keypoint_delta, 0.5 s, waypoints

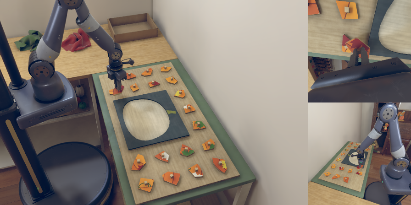R -196 1028 1251, -1 100 0, 67 1 -74, 11. Base. Camera 1915, 0 67 74, 100 0 0

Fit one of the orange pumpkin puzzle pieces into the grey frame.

R556500361501501479499501516 B500500500
